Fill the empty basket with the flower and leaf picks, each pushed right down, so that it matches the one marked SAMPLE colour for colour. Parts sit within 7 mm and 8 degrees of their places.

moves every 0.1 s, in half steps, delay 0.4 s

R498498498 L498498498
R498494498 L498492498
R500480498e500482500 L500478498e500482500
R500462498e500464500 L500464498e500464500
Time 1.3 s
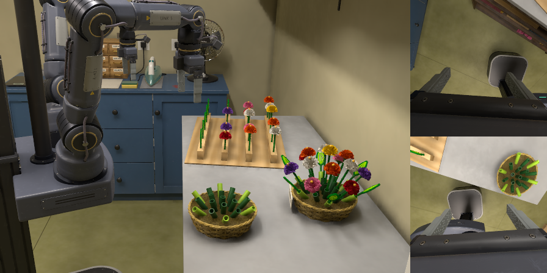C523 R492600557500600500543500410110e436536503 L424621699500600500542500409110e368537650

R498452498e500456500 L498452498e500456500
R498452498e500458500 L498452498e500458500
R498458498e500460500 L500458498e500460500
R498470498e502460500 L500470498e503462503
hold
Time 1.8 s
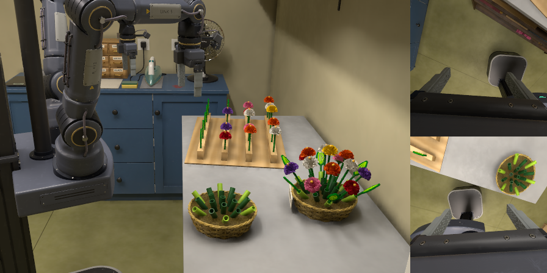C523 R492594557500600500543500409110e436532503 L424616699500600500543500409110e368533650

hold
R500500498
hold
hold
B501499499
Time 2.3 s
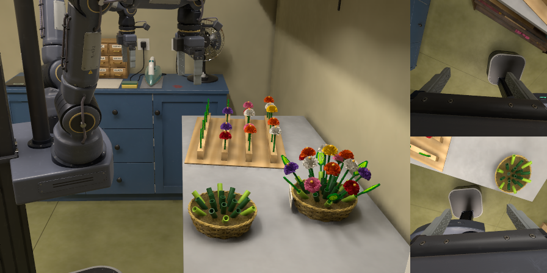C523 R492587557500600500543500410110e436522503 L424608699500600500543500409110e368524650

B504492493
B509481482
B514470471
B519460461
B522452454
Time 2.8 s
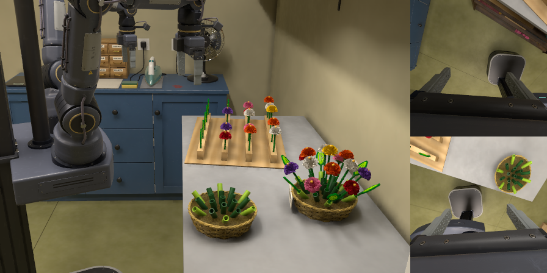C523 R493586556500600500542500409110e437523502 L425608698500600500542500409110e370524649

B524446449
B526442445
B525442445
B525443446
B523450452
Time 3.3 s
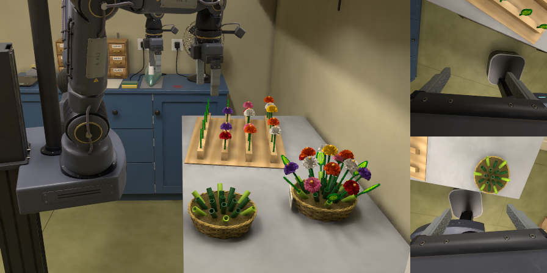C523 R509587523500600500528500404110e445523478 L464608673500600500528500404110e401524633

B521455457
B516465466
B511476477
B506487488
hold
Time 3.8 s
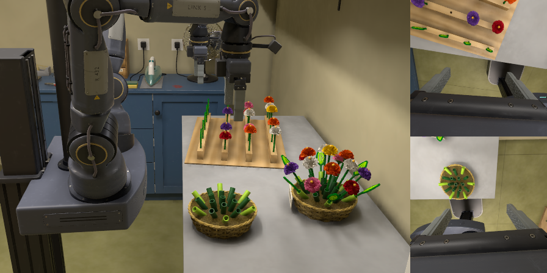C523 R522587477500600500509500400110e450523446 L506608634500600500509500400110e436524607

hold
hold
hold
hold
hold
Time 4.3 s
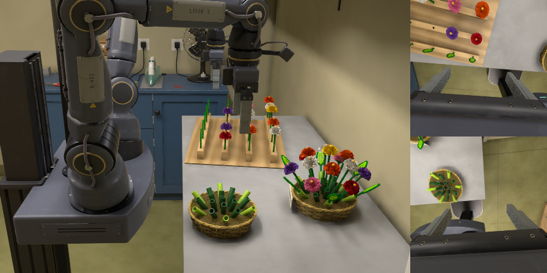C523 R523587467500600500505500400110e450523438 L514608624500600500505500400110e444524599

hold
L492508518500500498460
L484520538501500494460
L480534560499502486460
L482542576499504478500
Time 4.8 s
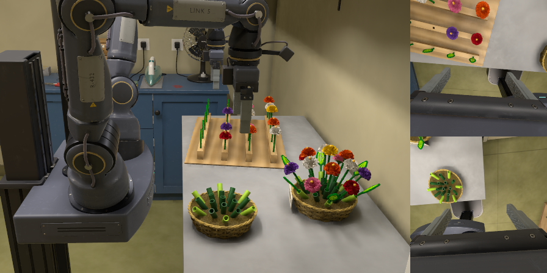C523 R523587467500600500505500400110e450523438 L514608624500600500505500400110e444524599

L484548583500506471500
L484552585501506465460
L484552583501506465462
L479552582501506467500
L476554579501506467500
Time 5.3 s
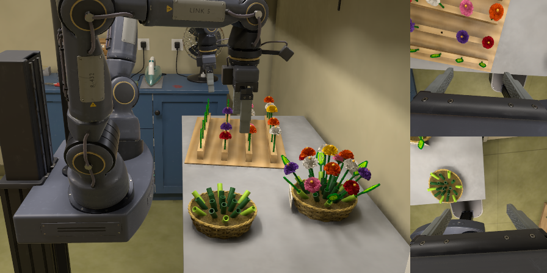C523 R523587467500600500505500400110e450523438 L510618640515599499502498400084e443525601

L470558578501504465500
L467558575501504465500
L464558571501506467500
L469562562499506469500
L473564555500504471500
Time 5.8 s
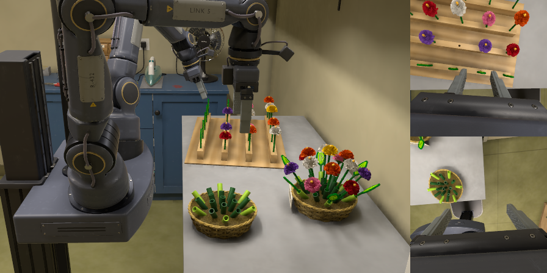C523 R523587467500600500505500400110e450523438 L505633662545589497496498400046e447531613

L488556537500502482500
L500542520500502492500
L504524507
L502506500502500498500
hold
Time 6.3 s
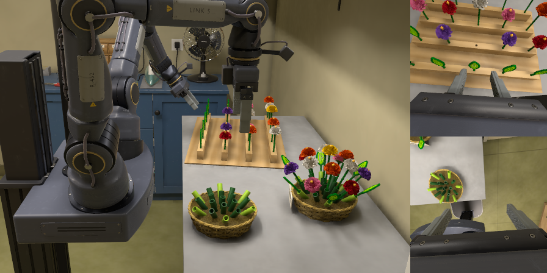C523 R523587467500600500505500400110e450523438 L498650679566575494492499400046e444548632

hold
hold
hold
hold
L497496497
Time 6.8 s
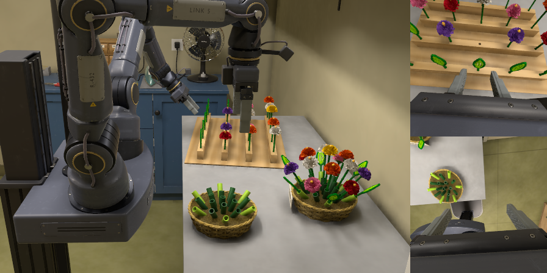C523 R523587467500600500505500400110e450523438 L498653680567574494491500400046e443551634

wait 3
L513510495
L527524494500500502500
L538536494
L538538496
L532534495
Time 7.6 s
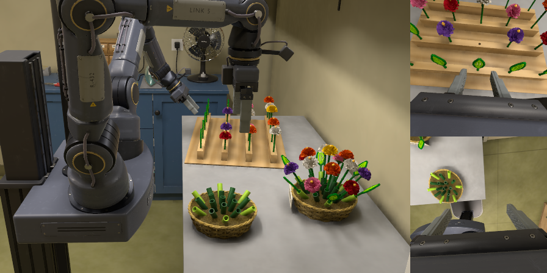C523 R523587467500600500505500400110e450523438 L499654680567574494491500400046e444551634

L523526495
L512512497
L503502497
hold
L497498497500500500460
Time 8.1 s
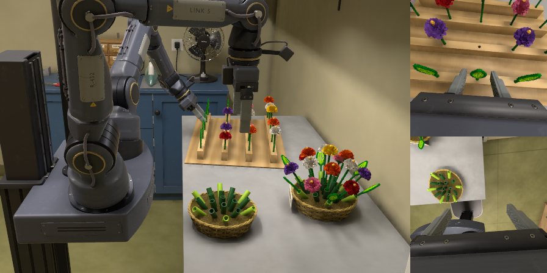C523 R523587467500600500505500400110e450523438 L508664679566575494491500400046e448558638

L498498498500500500460
L498496498500500500460
hold
L498498498500500498466
hold
hold
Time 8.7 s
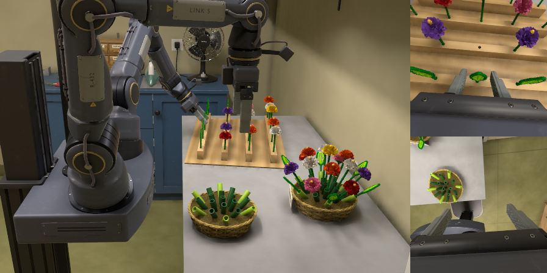C523 R523587467500600500505500400110e450523438 L509664679566575494491500400034e449559639

hold
L499498496
hold
hold
L498498498500500500500
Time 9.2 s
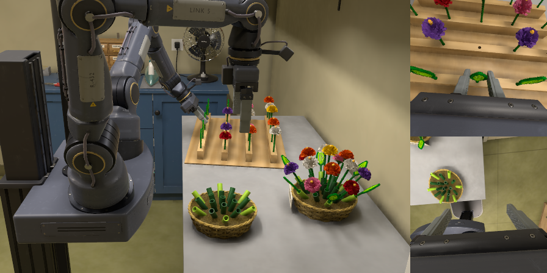C523 R523587467500600500505500400110e450523438 L509664679567574494491500400033e448559639

hold
hold
L498476498
L500450498
L500424498
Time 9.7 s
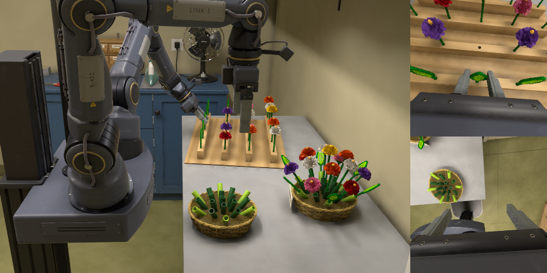C523 R523587467500600500505500400110e450523438 L509664679567574494491500400033e448559639

L499412496
L505402485500502502500
L514404468501502504500
L529426445501504506500
L540450422502504510500
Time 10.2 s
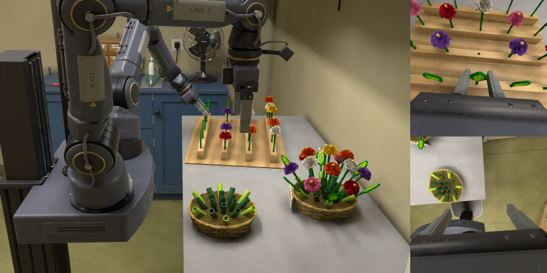C523 R523587467500600500505500400110e450523438 L509653679567574494491500400033e448553635

L547466408503506512500
L548474403505506511500
L548482403505506511500
L548486401503508514500
L546488402503508514500
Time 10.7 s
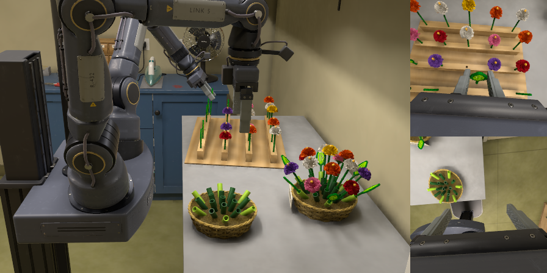C523 R523587467500600500505500400110e450523438 L518633662561579493488501401033e448535618

L545490404503506512500
L544492400503506512500
L542494401503506514500
L542496401505506513500
L539500399505506513500
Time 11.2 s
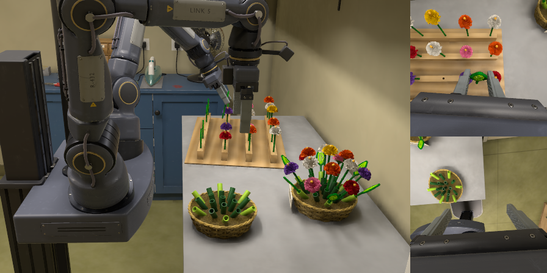C523 R523587467500600500505500400110e450523438 L531629636550586493482503402033e451529608

L539502397503506514500
L537502398503506512500
L535502396503506512500
L531502399503506514500
L530504395503506514500
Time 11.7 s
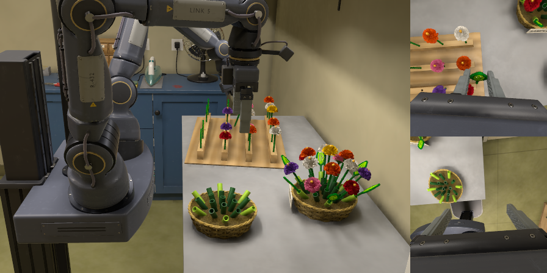C523 R523587467500600500505500400110e450523438 L543629609539592494475504403033e459527600

L528506394503506512500
L526508394503506512500
L522508397505506511500
L520508395505506513500
L518510394503506514500
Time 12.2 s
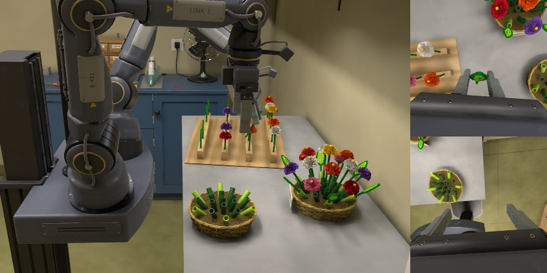C523 R523587467500600500505500400110e450523438 L552631581527596495469503405033e473529589

L515514392503508512500
L513514393503508512500
L511514393503506514500
L509516392503506514500
L505518394503506512500
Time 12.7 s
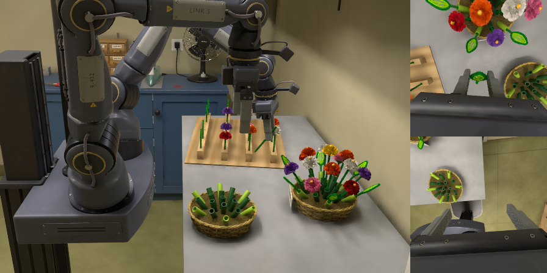C523 R523587467500600500505500400110e450523438 L558634552515599497463503407033e486534574

L504520397503506512500
L500522396503506512500
L495526393502506510500
L489530402501504506500
L483534412501502504500
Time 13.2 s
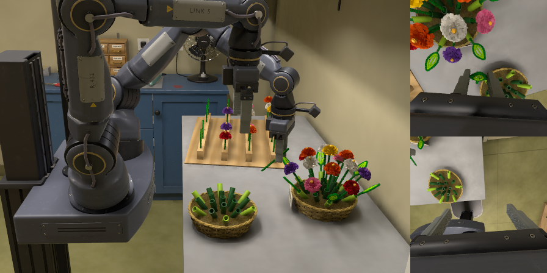C523 R523587466500600500505500400110e450523438 L561639523502600500458501409033e497545555

L476536438
L475534469
L482520492
hold
hold
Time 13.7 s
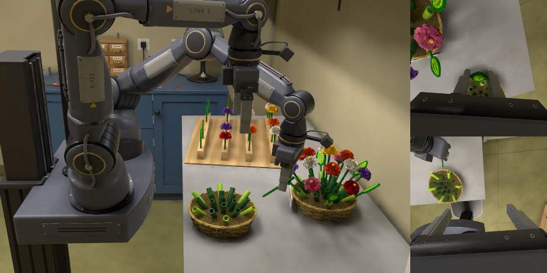C523 R523587466500600500505500400110e450523438 L558648498495600503455500411033e502557538

L498496502500500502500
hold
hold
L498500500
hold
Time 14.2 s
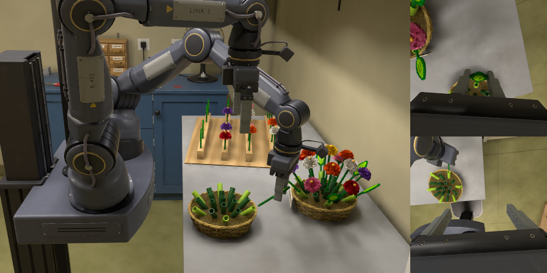C523 R523587466500600500505500400110e450523438 L556650496495600502455500411033e502558537

L495502503500502498500
L488510509497502497500
L482516512497500497500
L478518513
L476522511500500498500
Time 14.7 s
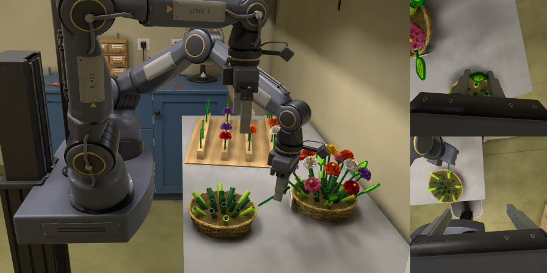C523 R523587466500600500505500400110e450523438 L556651496495600502454500411033e502558537

L476524511
L478522513
L480518513
L486512509
hold
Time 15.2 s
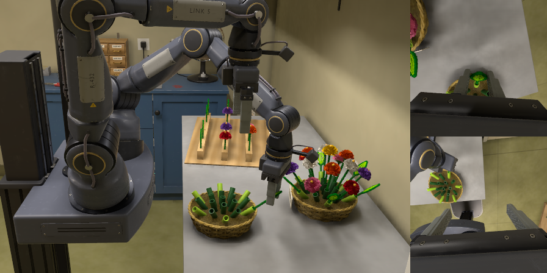C523 R523587466500600500505500400110e450523438 L550657499497600501454500411033e500555539

hold
L498510502506500511500
L502512500511500520510
L502510500
L498506500503500505500
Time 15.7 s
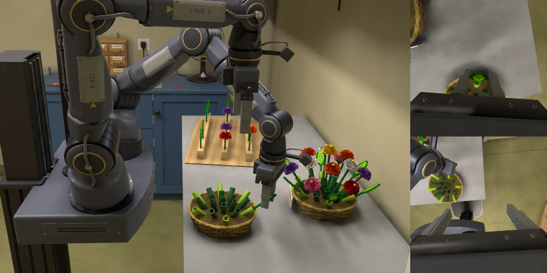C523 R523587466500600500505500400110e450522438 L548659500498600501454500411033e500553540

L498504502
hold
hold
hold
hold
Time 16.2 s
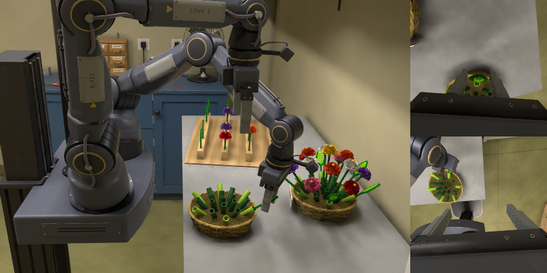C523 R523587466500600500505500400110e450523438 L549661500488599506454500411043e503560537

hold
L497498505
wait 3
L500476500
L502450502
L500430516498500498500
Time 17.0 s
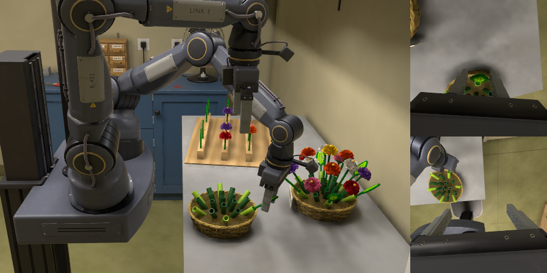C523 R523587466500600500505500400110e450523438 L549660500488599506454500411043e503560537

L494424538498500498503
L486436569499500496500
L478456595499498494500
L472474604498496492500
L472480606498494490500
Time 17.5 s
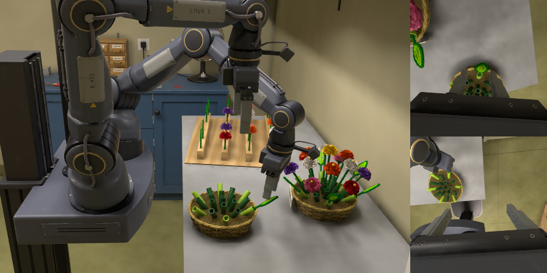C523 R523587466500600500505500400110e450523438 L549647504489599505454500411043e499552542

L471484609497494488500
L470488607495494487500
L470492605497494486500
L470494607497494486500
L470494607497494486500
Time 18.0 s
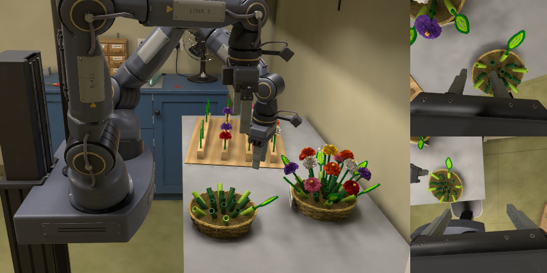C523 R523587466500600500505500400110e450523438 L542640531498600503458501409046e488535561

L472496604497494486500
L470498605497494486500
L470500605495494487500
L472500604495494487500
L470500607497494486500
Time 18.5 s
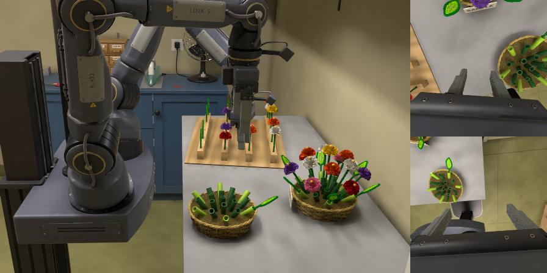C523 R523587467500600500505500400110e450523438 L536638557510600499463503407046e477528576

L470500607497494486500
L472502604497494486500
L472504604497494486500
L470504605497494486500
L470504607497494484500
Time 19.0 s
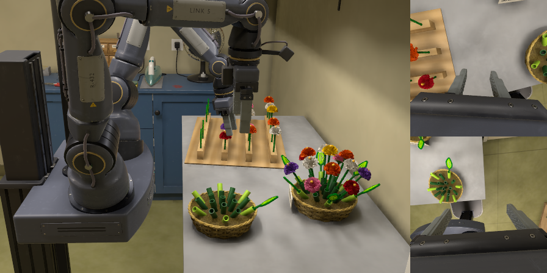C523 R523587467500600500505500400110e450523438 L527639589524597496469504405046e459525594

L472504606497494484500
L472504606497494486500
L472506604497494486500
L470508607497494484500
L470508607497494484500
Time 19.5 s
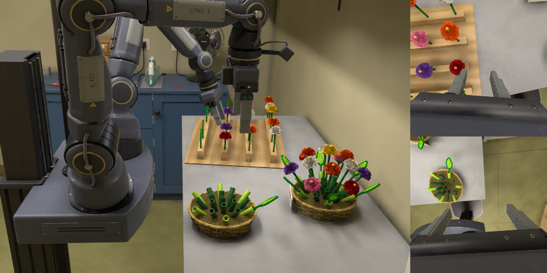C523 R523587467500600500505500400110e450523438 L520640615536593494475504403046e451526602

L472508604497494486500
L472508606497494486500
L472508604497494484500e504536546
L472510604497494484500e503540551
L474510604497494486500
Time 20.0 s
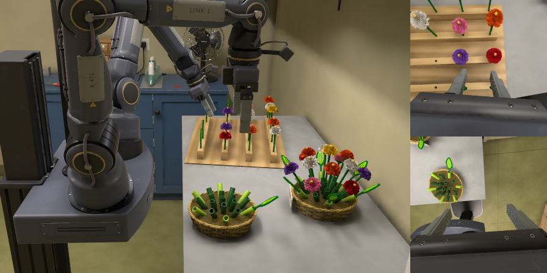C523 R523587467500600500505500400110e450523438 L512642647549587493482503402046e447532614

L474512604497494486500
L474514606497494486500
L476514604497494488500
L480516603498496492500
L483520598499496494500
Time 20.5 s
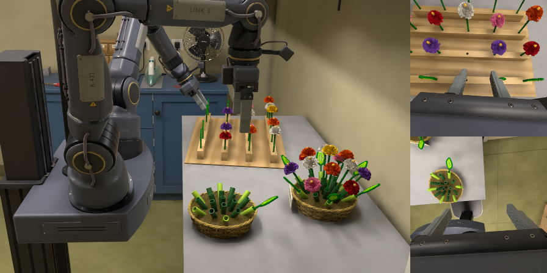C523 R523587467500600500505500400110e450522438 L505646676561579493487501401046e447544628

L490524578
L499522551
L503510524
L501502506
hold
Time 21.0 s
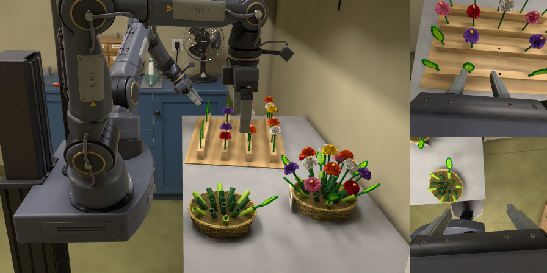C523 R523587467500600500505500400110e450522438 L501651701566574493490499400046e447561640

hold
hold
hold
L499496496
hold
L499496496
